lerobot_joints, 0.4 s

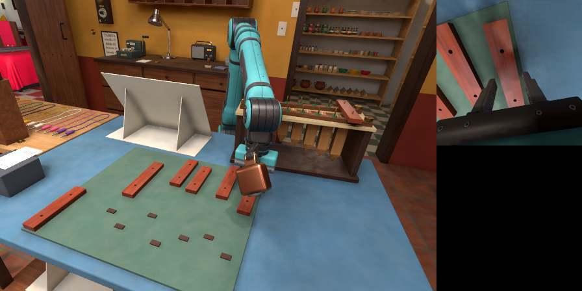R joints -4 14 97 0 68 23, 780 47 817, 0 0 -100, 32 95 0, 48. Base. Camera 1351 -55 1248, -88 -1 -47, -3 100 4
{"j1.pos": -3.8, "j2.pos": 14.3, "j3.pos": 97.4, "j4.pos": -0.1, "j5.pos": 68.0, "j6.pos": 22.6, "grip.pos": 44, "forward.pos": 0.0, "left.pos": 0.0, "turn_left.pos": 0.0}

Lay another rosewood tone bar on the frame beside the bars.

{"j1.pos": -3.7, "j2.pos": 14.7, "j3.pos": 98.4, "j4.pos": -0.1, "j5.pos": 66.6, "j6.pos": 22.6, "grip.pos": 44, "forward.pos": 0.0, "left.pos": 0.0, "turn_left.pos": 0.0}
